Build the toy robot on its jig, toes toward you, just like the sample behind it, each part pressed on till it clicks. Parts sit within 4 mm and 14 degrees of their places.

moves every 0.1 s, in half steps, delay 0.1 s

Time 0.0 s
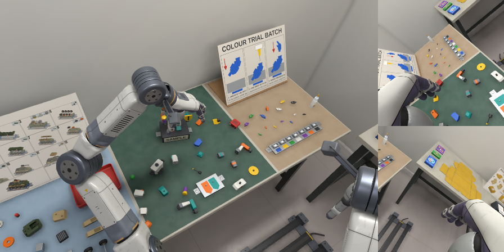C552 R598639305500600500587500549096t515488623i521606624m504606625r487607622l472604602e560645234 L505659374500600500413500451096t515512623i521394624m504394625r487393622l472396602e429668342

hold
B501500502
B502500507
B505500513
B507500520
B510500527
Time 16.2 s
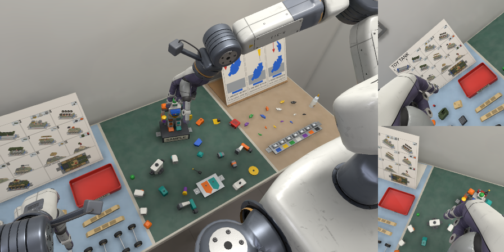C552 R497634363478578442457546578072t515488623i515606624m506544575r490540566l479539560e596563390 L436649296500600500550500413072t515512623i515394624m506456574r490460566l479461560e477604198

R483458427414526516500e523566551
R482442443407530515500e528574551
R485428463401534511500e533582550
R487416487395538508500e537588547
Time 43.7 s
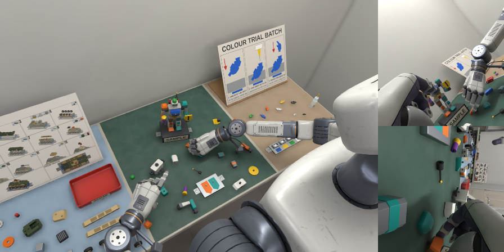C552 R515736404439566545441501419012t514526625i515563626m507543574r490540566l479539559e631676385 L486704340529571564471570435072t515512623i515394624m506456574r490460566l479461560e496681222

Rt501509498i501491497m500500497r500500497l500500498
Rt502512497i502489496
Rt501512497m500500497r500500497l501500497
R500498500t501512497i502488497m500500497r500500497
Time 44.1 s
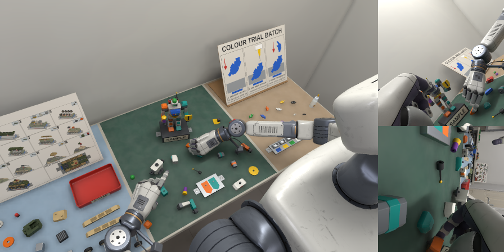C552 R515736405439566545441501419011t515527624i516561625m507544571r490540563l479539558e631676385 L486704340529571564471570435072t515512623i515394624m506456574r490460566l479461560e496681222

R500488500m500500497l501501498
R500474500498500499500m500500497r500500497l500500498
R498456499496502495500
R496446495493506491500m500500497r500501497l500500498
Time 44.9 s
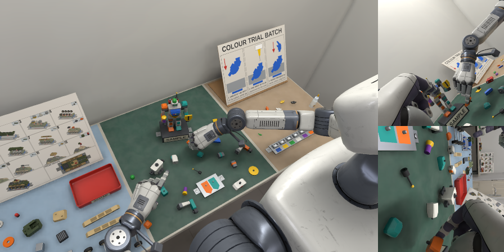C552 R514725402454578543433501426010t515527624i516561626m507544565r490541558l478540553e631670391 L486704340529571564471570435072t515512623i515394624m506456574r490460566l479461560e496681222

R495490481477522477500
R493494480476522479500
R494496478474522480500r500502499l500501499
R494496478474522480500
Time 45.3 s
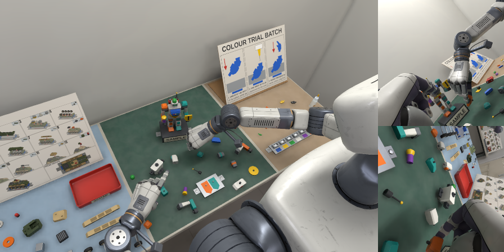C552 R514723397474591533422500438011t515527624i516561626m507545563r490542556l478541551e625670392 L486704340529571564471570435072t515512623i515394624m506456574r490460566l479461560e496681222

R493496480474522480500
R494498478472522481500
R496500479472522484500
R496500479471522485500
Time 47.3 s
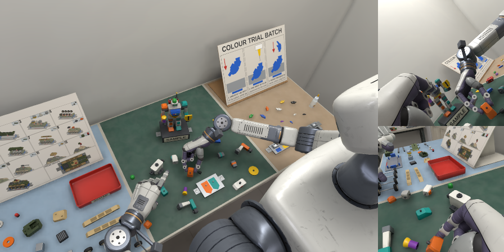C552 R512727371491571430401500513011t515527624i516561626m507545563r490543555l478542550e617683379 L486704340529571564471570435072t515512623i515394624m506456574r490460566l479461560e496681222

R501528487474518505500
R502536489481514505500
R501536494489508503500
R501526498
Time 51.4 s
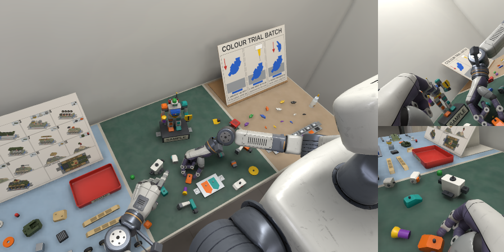C552 R512738371484579441403500526014t516527623i516568625m506544567r490541559l479540554e621687374 L486704340529571564471570435072t515512623i515394624m506456574r490460566l479461560e496681222

R500500500m500500504r500500502l500500502
R501492503t499496500i500503500m500500503r500500502l500500502
R501478505t499495500i500504500m500500503r500500502
R502460508503498499500t500495500i500505500m500500503r500499503l501499503
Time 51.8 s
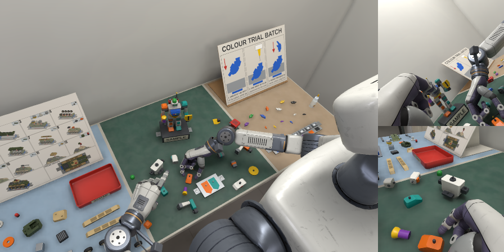C552 R512738371484579441403500526023t516521624i515574625m506544571r490541562l478540556e622686374 L486705340529571564471570435072t515512623i515394624m506456574r490460566l479461560e496681222

R504452509506498497500t500496500r500500502
R500456504516498496500r500500502l500500501
R498466496529498494500l500500501
R497476489535498493500
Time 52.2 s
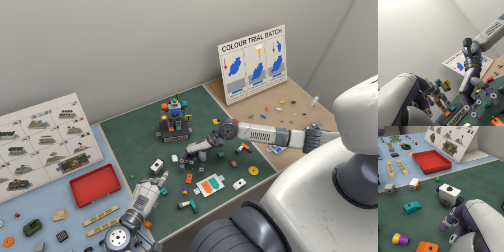C552 R513729373486583446403500525030t515516624i515578625m506544574r490540566l479539559e623684378 L486704340529571564471570435072t515512623i515394624m506456574r490460566l479461560e496681222

R496484486536498491500
R496490486534498490500
R495494485533498492500
R495496485535498493500
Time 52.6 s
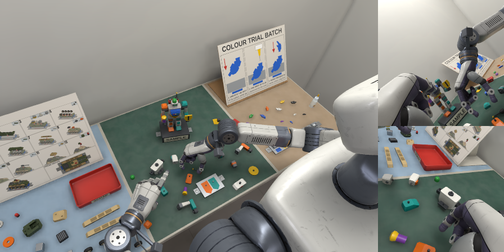C552 R512726371493595468403500523031t515516624i515578625m506544574r490540566l479539560e622683379 L486704340529571564471571435072t515512623i515394624m506456574r490460566l479461560e496681222

R495498485535498493500
R496508486533498492500
R497516489527498493500
R499522495516498496500
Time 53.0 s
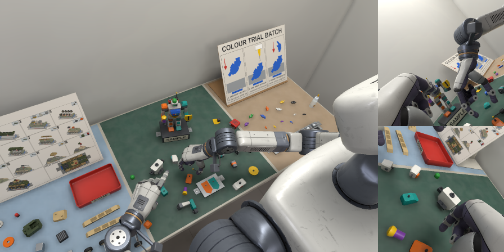C552 R512726369498600493402500522031t515516624i515578625m506544574r490540566l479539560e618684377 L486704340529571564471570435072t515512623i515394624m506456574r490460566l479461560e496681222

R501520498
R500512500
R500504500
hold
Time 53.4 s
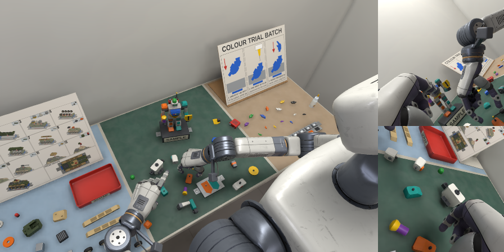C552 R512730369500600500402500521031t515516624i515578625m506544574r490540566l479539560e617685376 L486704340529571564471570435072t515512623i515394624m506456574r490460566l479461560e496681222

R500500500
R500504500t500505500i500495500
R500520500
R501536498501502503500
R501538498t500504500i500496500
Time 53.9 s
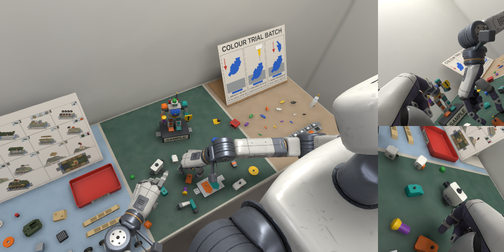C552 R511732369500600500402500521025t515519624i515574625m506544574r490540566l479539560e617686375 L486704340529571564471570435072t515512623i515394624m506456574r490460566l479461560e496681222

R501530498i500496500
R499518502t500503500i500496500
R500512500t500503500i500496500
Rt500503500i500496500
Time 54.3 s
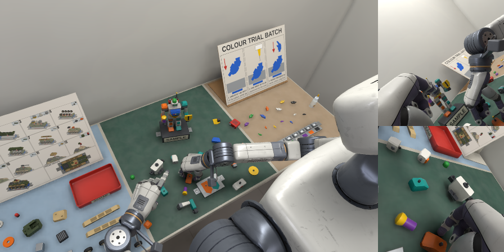C552 R511738369499600500403499522019t515523624i515570625m506544574r490540566l479539560e618687373 L486704340529571564471570435072t515512623i515394624m506456574r490460566l479461560e496681222

Rt500504500i500496500
Rt500504500i500496500
Rt500504500i500496500
Rt500505500i500496500
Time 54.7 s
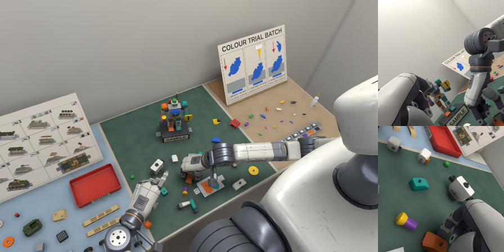C552 R512738368499600500402499522016t515524624i516565625m506544574r490540566l479539560e618688373 L486704340529571564471570435072t515512623i515394624m506456574r490460566l479461560e496681222

Rt500501500i500496500
Ri500496500
Ri500496500
R501504503i500495500
Rt502515497i502488496m500500499r500500499l500500499
R502502501t503529491i504477489m500500497r500500497l501500497
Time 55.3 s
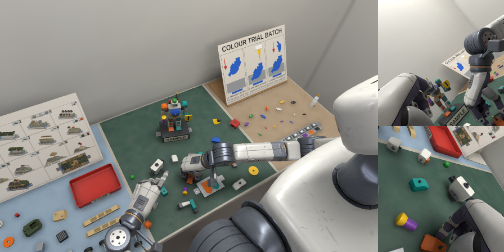C552 R511738368499600500402499522014t515523625i516560626m506544574r490540566l479539560e618688373 L486704340529571564471571435072t515512623i515394624m506456574r490460566l479461560e496681222

R502492501t504539484i506468482
R502478501m500500497r500500497l501500497
R502460501500498500500t508536485i500468482m500500497r500500497l501500497e499486521
R503448499500494500500t513535485m500500497r500500497
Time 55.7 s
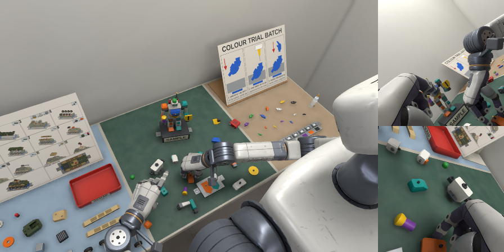C552 R512736369499600500403499522008t509528623i519558625m506544571r490540563l479539557e618687373 L486705340529571564471570435072t515512623i515394624m506456574r490460566l479461560e496681222

R511452493500482500500t514536485m500500497r500500497l500500498
R521464489500470500500m500500497r500500497l500500498
R529478487498464499500
R529488487498464499500t506537484i506468483m500500497r500501498l500501498
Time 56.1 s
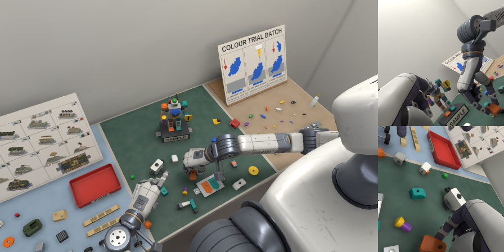C552 R514726367499600501400499510009t515527624i516558625m506544567r490540560l479539554e620683380 L486704340529571564471571435072t515512623i515394624m506456574r490460566l479461560e496681222

R530494485498462499500
R531496483500462500500
R531498483500464500500t502536484m500501498r499501499l500501499
R531502483498464499500
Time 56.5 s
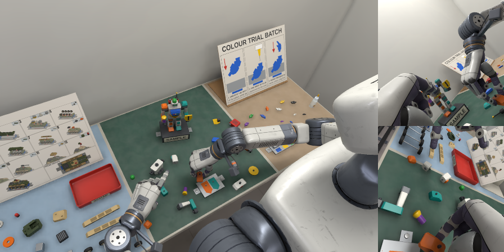C552 R521724364499600500402499482009t518527624i516558625m507544565r491541558l479540552e625677386 L486704340529571564471570435072t515512623i515394624m506456574r490460566l479461560e496681222

R530506485498464499500
R526512487500466500500t502536485i507467482r500501499l500501499
R519526491500472500500
R510534494498482499500
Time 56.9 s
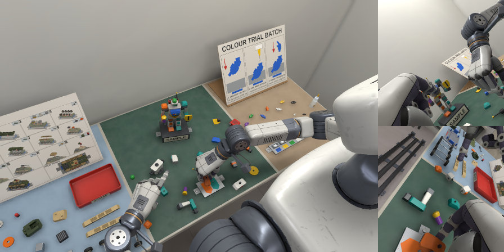C552 R527726361499600500410500457009t518528624i516559625m507545563r490542557l478541551e628672390 L486704340529571564471570435072t515512623i515394624m506456574r490460566l479461560e496681222

R504530498499492497500
R501524498
R500514500500500500500
hold
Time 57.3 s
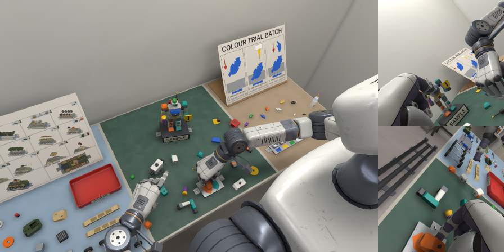C552 R528732360500600500414500450009t517527624i516559625m507545563r490542556l478542551e627673389 L486704340529571564471570435072t515512623i515394624m506456574r490460566l479461560e496681222

hold
R498500496501490503500t501536485r500501499
R495502497500482504500
R494504499500488504500
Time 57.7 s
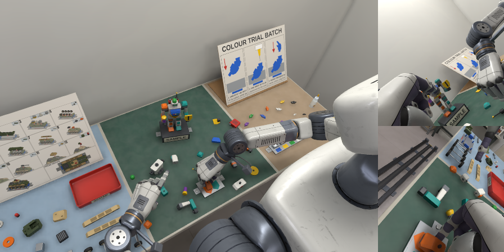C552 R528733360499600500415500447010t517527624i516559625m507545563r490542556l478542551e627673390 L486704340529571564471570435072t515512623i515394624m506456574r490460566l479461560e496681222

R497504501
R501506498500498500500
R500506500
R500506500
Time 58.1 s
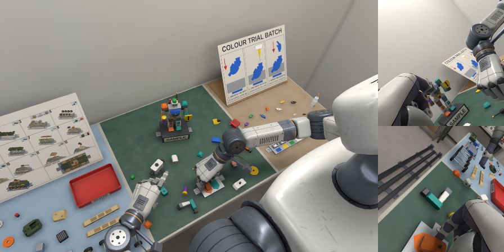C552 R527734359498600500418498442009t514528624i516559625m507545563r490543556l478542550e626673390 L486704340529571564471570435072t515512623i515394624m506456574r490460566l479461560e496681222

R500508500
hold
hold
R502500501
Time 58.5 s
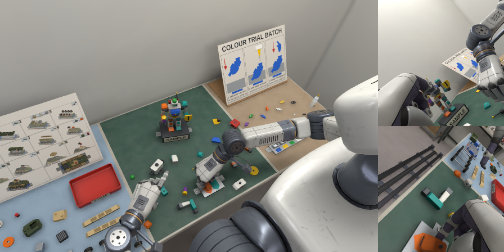C552 R527734359497600500419498442010t514527624i516559625m507545563r490543556l478542550e626673390 L486704340529571564471570435072t515512623i515394624m506456574r490460566l479461560e496681222

R502496501500504500500
R500496500500514500500
R501496498499524502500
R501500498499518502500
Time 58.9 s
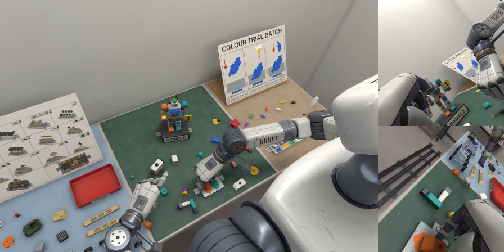C552 R527733359498600500416498446009t514528624i516559625m507545563r490543555l478542550e627673389 L486705340529571564471570435072t515512623i515394624m506456574r490460566l479461560e496681222

hold
R500506500
R500508500
R500506500
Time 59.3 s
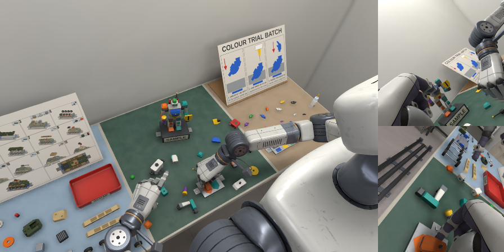C552 R528734359497600500412497452009t513528624i516559625m507545563r490543555l478542550e629674388 L486704340529571564471570435072t515512623i515394624m506456574r490460566l479461560e496681222

R500506500t506536485
hold
hold
hold
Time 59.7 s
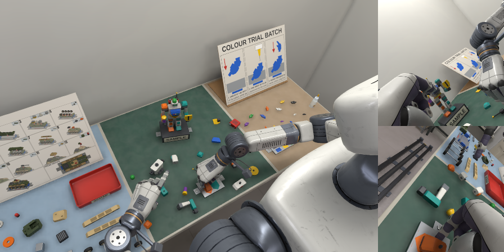C552 R528735359497600500412497452009t514528624i516559625m507545563r490543555l478542550e628675388 L486704340529571564471570435072t515512623i515394624m506456574r490460566l479461560e496681222

R500506500
R500512500500502500500
R500516500
R500520500
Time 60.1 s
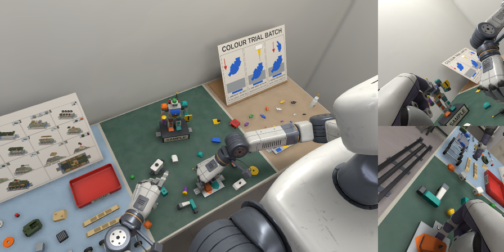C552 R527735359497600500412497453010t514527624i516559625m507545563r490543555l478542550e628675387 L486704340529571564470570435072t515512623i515394624m506456574r490460566l479461560e496681222

hold
hold
R502510501
R502502501
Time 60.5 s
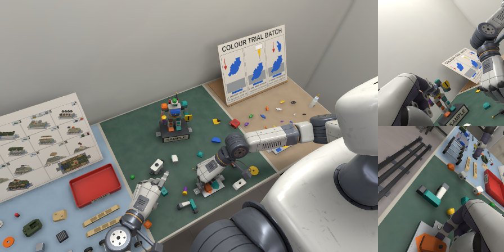C552 R527735359497600500412497453010t514527624i516559625m507545563r490543555l478542550e628675387 L486704340528571564470571436072t515512623i515394624m506456574r490460566l479461560e496681222

R500498500500498500500
R500494500
R500494500500500500500
hold
hold
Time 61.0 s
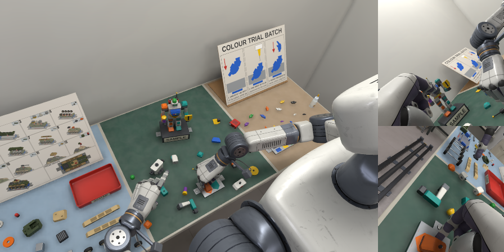C552 R528735359497600500412498452009t514528624i516559625m507545563r490543555l478542550e628675387 L486705340529571564471570435072t515512623i515394624m506456574r490460566l479461560e496681222

R500498500t502519494i503482493
R500500500t500501500i500500501
Rt500498500i500502500
Rt500496500i500504500
Rt501492499i500511499m500500502r500499502l500499501
Rt501491499i499513499m500500504r500498506l501498505
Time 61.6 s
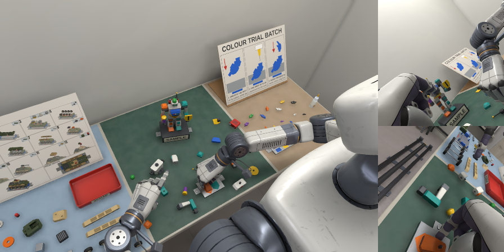C552 R528735359497600500412498453014t514525624i516562626m507545563r490543555l478542550e628675387 L486704340529571564471570435072t515512623i515394624m506456574r490460566l479461560e496681222

Rt501496500i500509500m500499504r500499504l500499504
Rt500501500m500499508r500497504l501498504
R500498500m500499507r500499505l500499504 L500500500500502500500t500495501i500505501
R500488500i500499500l501499504 L499502502497516501500t500488501i500511501
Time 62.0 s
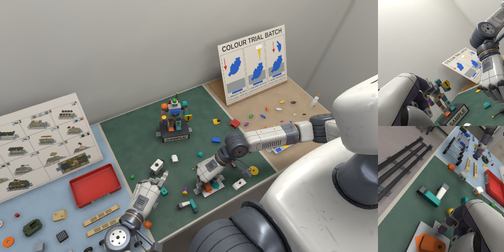C552 R528735359497600500412498453026t515518624i515574625m507544567r490541560l478540554e628675387 L486704340529571564471570435072t515512623i515394624m506456574r490460566l479461560e496681222

R500474500r500501503 L497504505492530502500t500487501i500514501
R502458501m500500501r500500502l500500502 L495504509489536503500t500487500i500514500
R504442505l500500501 L495504509491538504500t500488500i500513500
R520430517498500503500 L496504507491538504500t500487500i500512500
